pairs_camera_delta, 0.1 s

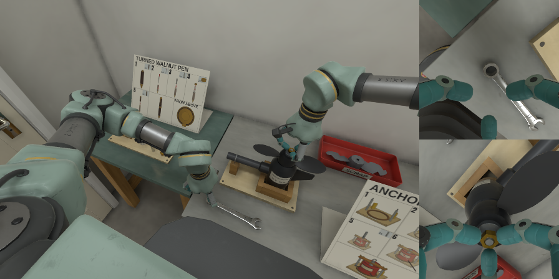R 255 37 588, 0 67 75, 17 -74 66, 20, tips 0 -18 132, 15 9 132, -16 9 132. L -10 182 647, 11 62 78, 55 -69 47, 39, tips 0 28 133, 24 -14 132, -24 -14 132. Base. Head 25 48. Camera 689, 0 -67 -75

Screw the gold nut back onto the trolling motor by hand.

R: position x=+0 y=+0 z=+0 rotation rx=-0.1 ry=+4.6 rz=+5.1 grip=-7 thumb thumb_x=+0 thumb_y=+4 thumb_z=+0 index index_x=-4 index_y=-2 index_z=+0 middle middle_x=+4 middle_y=-2 middle_z=+0 | L: grip=+1 thumb thumb_x=+0 thumb_y=+0 thumb_z=+0 index index_x=+0 index_y=+0 index_z=+0 middle middle_x=+0 middle_y=+0 middle_z=+0 | base forward=+0 left=+0 turn_left=+0.0 | head pan=-0.1 tilt=+0.0
